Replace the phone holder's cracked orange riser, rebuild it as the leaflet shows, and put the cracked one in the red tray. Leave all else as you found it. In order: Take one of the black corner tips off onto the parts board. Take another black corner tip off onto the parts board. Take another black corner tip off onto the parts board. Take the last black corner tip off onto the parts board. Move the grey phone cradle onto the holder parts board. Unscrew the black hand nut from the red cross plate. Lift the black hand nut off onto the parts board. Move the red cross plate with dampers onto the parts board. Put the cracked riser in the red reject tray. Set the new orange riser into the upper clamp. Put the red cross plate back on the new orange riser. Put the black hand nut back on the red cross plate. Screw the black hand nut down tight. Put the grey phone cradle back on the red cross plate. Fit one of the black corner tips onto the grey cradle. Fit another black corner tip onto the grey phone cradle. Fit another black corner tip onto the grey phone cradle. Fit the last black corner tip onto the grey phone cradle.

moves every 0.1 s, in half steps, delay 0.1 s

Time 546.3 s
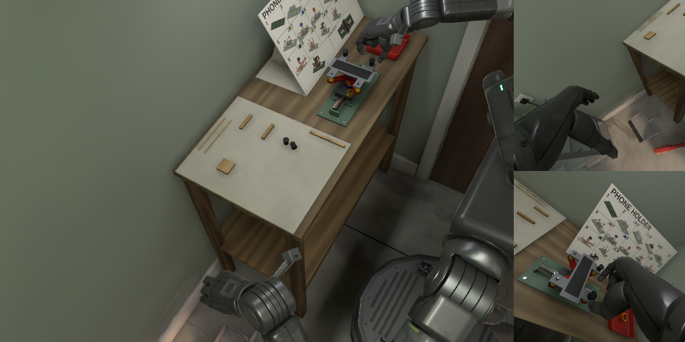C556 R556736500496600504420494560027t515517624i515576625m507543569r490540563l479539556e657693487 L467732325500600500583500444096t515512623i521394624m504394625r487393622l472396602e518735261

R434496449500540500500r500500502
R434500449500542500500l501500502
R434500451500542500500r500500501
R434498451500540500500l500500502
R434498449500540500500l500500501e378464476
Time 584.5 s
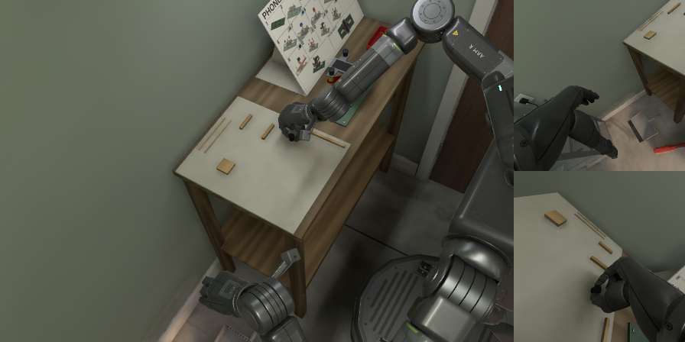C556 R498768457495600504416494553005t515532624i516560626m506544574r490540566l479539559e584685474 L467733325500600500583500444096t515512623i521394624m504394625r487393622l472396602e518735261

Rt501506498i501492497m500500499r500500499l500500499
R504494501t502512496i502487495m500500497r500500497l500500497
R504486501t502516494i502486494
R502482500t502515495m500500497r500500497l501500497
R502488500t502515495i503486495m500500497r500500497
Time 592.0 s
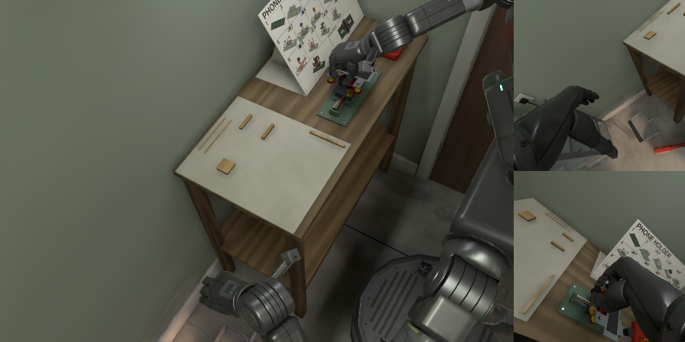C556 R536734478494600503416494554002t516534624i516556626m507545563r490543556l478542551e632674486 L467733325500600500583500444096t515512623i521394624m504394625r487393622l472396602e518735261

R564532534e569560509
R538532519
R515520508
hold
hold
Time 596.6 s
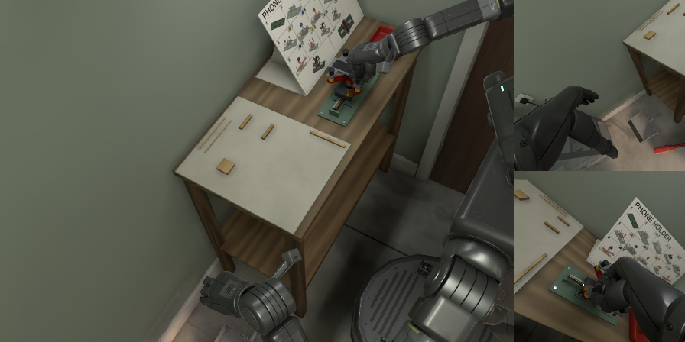C556 R547744484494600503416494554002t516534624i516556625m507545562r490543556l478542551e647687488 L467733325500600500583500444096t515512623i521394624m504394625r487393622l472396602e518735261

Ri506469484
hold
R502512502
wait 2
R502508502t502517494i503483493
R502504502t500499500i500499500
Ri500501500
Rt500499500i500501500
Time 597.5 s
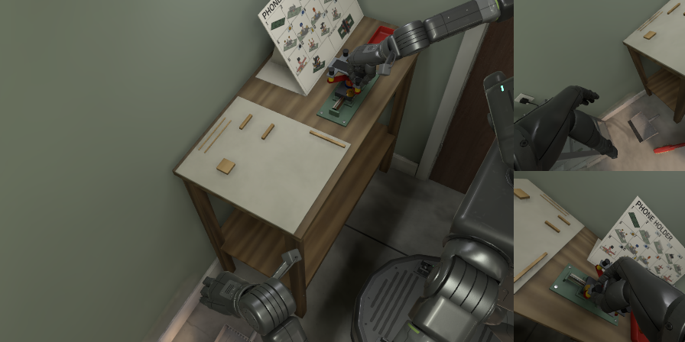C556 R547745484494600503416493554003t516533624i516557626m507545562r490543556l478542551e647687488 L467733325500600500583500444096t515512623i521394624m504394625r487393622l472396602e518735261

Rt500499500i500502500
R502498502t500498500i499503500
R502476502t500491500i499510499m500499504r500498503l500499501
R506446503t500484500i499518499r500497504l501498505
R519416506t499483500i499518499m500499508r500498506l500499504e528480489
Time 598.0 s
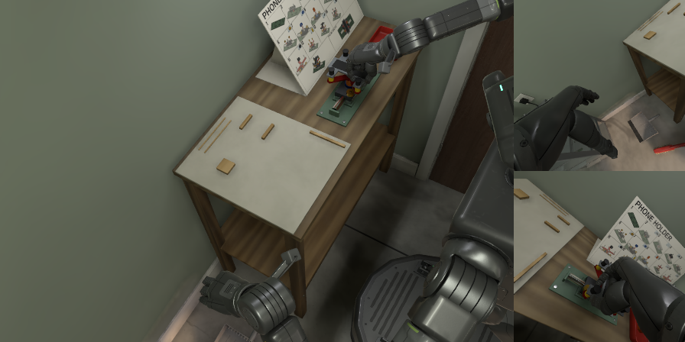C556 R547743485495600503416494554013t516526624i516565625m507544565r490542558l478541552e647687488 L467733325500600500583500444096t515512623i521394624m504394625r487393622l472396602e518735261

R543404513t499483500i499516500l500499503
R575424526t500484500i500515500m500500506l500500502
R598460535t500486500i500514500r500500502
R596486534500498498500t500492500i500509500r500500502l501500502
R577496528502498498500m500500501r500500502
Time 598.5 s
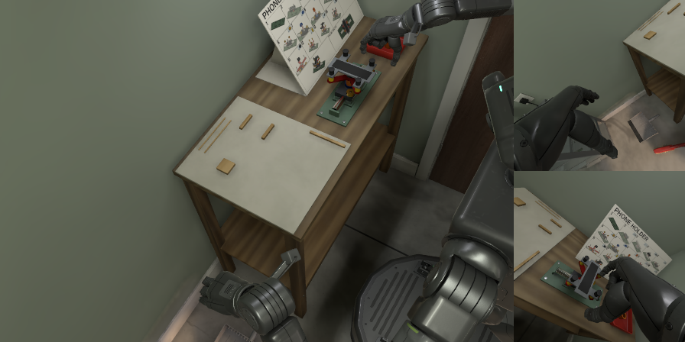C556 R562726490494600503416494554052t515501624i515592625m507544573r490540563l478540557e661690485 L467733325500600500583500444096t515512623i521394624m504394625r487393622l472396602e518735261

R542500515r500500502l500500502
R515500506
Rl500500501
hold
hold
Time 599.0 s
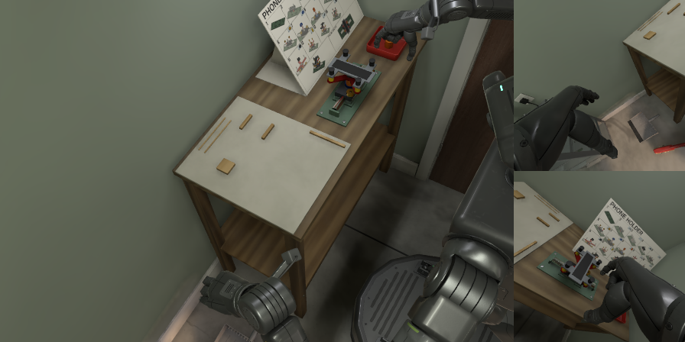C556 R570726492495600504415494553055t515499624i515594625m507544574r490540566l478540559e670698482 L467733325500600500583500444096t515512623i521394624m504394625r487393622l472396602e518735261

hold
hold
hold
hold
hold
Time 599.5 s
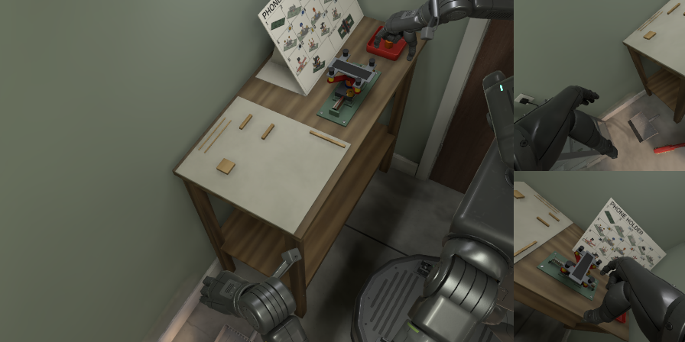C556 R570726492495600504416494553055t515499624i515594625m507544574r490540566l478539559e670698482 L467733325500600500583500444096t515512623i521394624m504394625r487393622l472396602e518735261

hold
hold
hold
hold
hold
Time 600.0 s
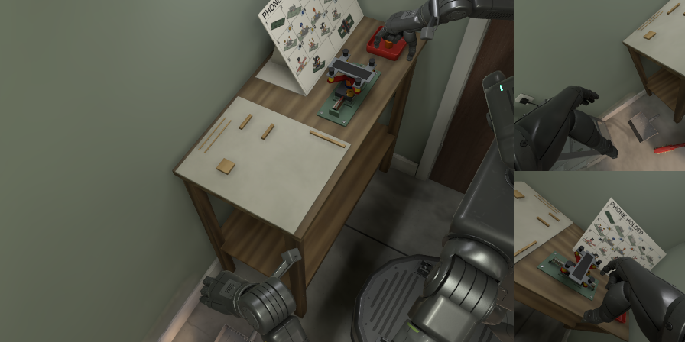C556 R570726492495600504416494553055t515499624i515594625m507544574r490540566l478539559e670698482 L467733325500600500583500444096t515512623i521394624m504394625r487393622l472396602e518735261

done
